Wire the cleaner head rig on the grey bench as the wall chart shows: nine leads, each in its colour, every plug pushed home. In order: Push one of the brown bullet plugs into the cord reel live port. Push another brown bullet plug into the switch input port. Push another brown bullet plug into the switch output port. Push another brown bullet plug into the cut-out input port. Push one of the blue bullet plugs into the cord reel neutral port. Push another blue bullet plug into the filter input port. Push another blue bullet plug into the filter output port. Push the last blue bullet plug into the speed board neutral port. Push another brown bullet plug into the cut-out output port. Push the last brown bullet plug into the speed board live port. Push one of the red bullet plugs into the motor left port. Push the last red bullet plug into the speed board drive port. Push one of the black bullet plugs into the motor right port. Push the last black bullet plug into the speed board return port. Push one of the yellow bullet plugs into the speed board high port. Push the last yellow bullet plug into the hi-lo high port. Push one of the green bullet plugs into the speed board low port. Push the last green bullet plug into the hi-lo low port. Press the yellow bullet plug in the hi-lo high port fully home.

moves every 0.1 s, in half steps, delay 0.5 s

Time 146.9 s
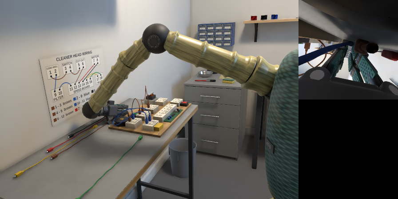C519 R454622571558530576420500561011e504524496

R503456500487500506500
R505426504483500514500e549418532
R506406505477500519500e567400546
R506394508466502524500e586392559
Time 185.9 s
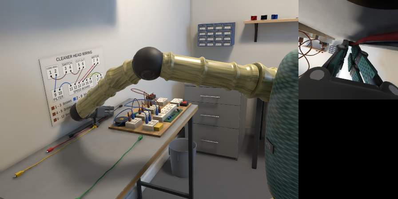C519 R437616566544536582412500548011e497537461

R542446578452502526500
R543448572455510527500
R546452568458516527500
R546458563462524526500
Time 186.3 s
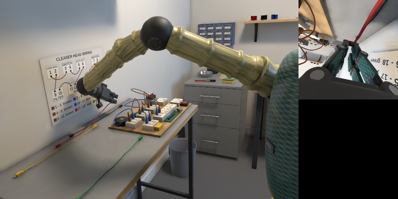C519 R443602576537561570412500547011e508510474

R549460559465532527500
R547464553468534527500
R547466550471534528500
R551472548474532528500
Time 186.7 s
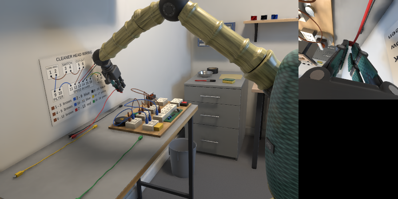C519 R453591592526587543415499553011e527491504

R555480544475532530500
R559486542477532533500
R560488541478534535500
R565488540483536534500
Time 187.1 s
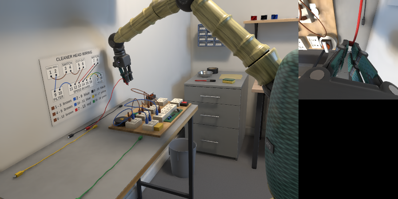C519 R465582606511599512434498575011e545484527

R569488539486538532500
R573490527493542522500
R576498510498548511500e551458472
R567514467500552503500
